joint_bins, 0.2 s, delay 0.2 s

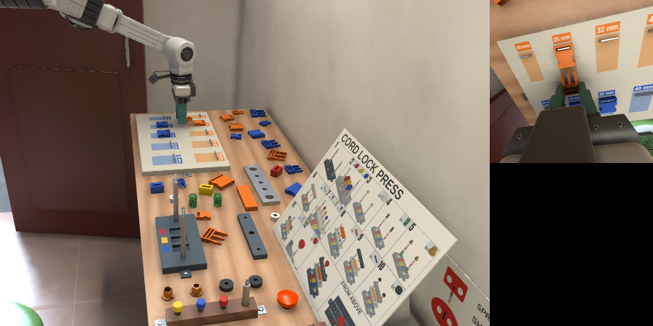R joints -81 74 113 52 -90 -62 26, 695 444 45, 0 1 -100, -2 -100 -1, 30. Torso joints 479. Base. Camera 492 -1038 681, 25 85 -47, 97 -25 6

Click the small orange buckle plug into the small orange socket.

132 123 126 119 128 129 132 54 128 128 128 128
